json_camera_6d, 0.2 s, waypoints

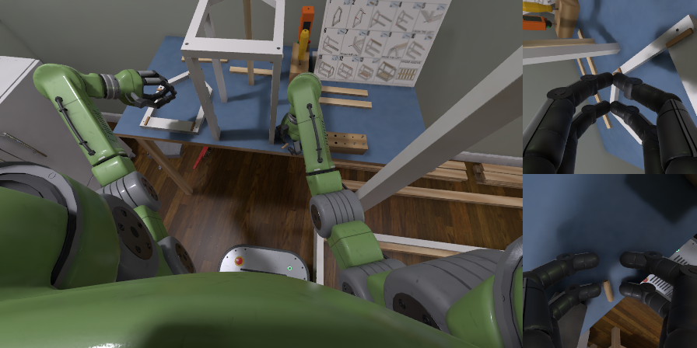R 107 -107 752, -1 40 92, 52 78 -34, 19, tips 19 -17 131, 18 18 131, -18 17 131, -18 -18 130. L -292 -264 658, 60 -25 76, -42 71 57, 0, tips 18 9 146, 18 -4 146, -18 -6 146, -18 7 146. Base. Camera 628, 0 -44 -90
{"right": {"position": [0.107, -0.107, 0.752], "rotation": [0.854, -0.473, 0.215, 0.520, 0.784, -0.339], "gripper": 0.019, "thumb": [0.019, -0.017, 0.131], "index": [0.018, 0.018, 0.131], "middle": [-0.018, 0.017, 0.131], "ring": [-0.018, -0.018, 0.130]}, "left": {"position": [-0.292, -0.264, 0.658], "rotation": [0.678, 0.662, -0.319, -0.422, 0.707, 0.568], "gripper": 0.000, "thumb": [0.018, 0.009, 0.146], "index": [0.018, -0.004, 0.146], "middle": [-0.018, -0.006, 0.146], "ring": [-0.018, 0.007, 0.146]}, "base": [0.000, 0.000, 0.000]}

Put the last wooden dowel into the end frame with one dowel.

{"right": {"position": [0.107, -0.106, 0.754], "rotation": [0.854, -0.473, 0.215, 0.520, 0.783, -0.340], "gripper": 0.019, "thumb": [0.019, -0.017, 0.131], "index": [0.018, 0.017, 0.131], "middle": [-0.018, 0.017, 0.131], "ring": [-0.018, -0.017, 0.131]}, "left": {"position": [-0.292, -0.264, 0.658], "rotation": [0.678, 0.662, -0.319, -0.422, 0.707, 0.568], "gripper": 0.000, "thumb": [0.018, 0.008, 0.145], "index": [0.018, 0.000, 0.144], "middle": [-0.018, -0.002, 0.145], "ring": [-0.018, 0.004, 0.145]}, "base": [0.000, 0.000, 0.000]}
